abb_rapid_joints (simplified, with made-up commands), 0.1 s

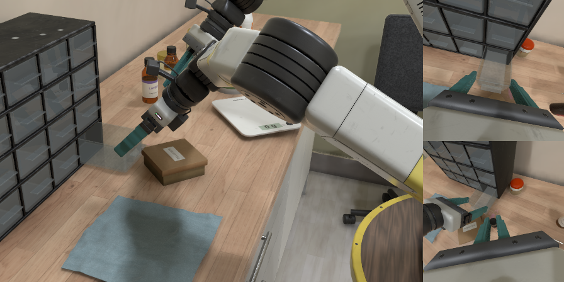R joints -2 31 -21 89 49 47 92, 743 -195 150, 47 42 -78, 67 -75 0, 17. L joints 9 56 53 92 -103 55 -93, 781 -66 69, 67 1 -74, 1 -100 0, 89. Camera 322 807 602, 27 -84 -48, -94 -33 4
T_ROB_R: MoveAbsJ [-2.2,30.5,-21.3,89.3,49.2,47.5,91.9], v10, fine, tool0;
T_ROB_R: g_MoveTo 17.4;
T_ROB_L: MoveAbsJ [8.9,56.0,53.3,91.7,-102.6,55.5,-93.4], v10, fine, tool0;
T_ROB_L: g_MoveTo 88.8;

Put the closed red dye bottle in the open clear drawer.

T_ROB_R: MoveAbsJ [-2.5,31.8,-21.3,87.0,49.1,47.8,93.1], v100, fine, tool0;
T_ROB_R: g_MoveTo 0.0;
T_ROB_L: MoveAbsJ [9.0,55.9,53.5,91.6,-102.1,55.5,-93.9], v20, fine, tool0;
T_ROB_L: g_MoveTo 80.0;
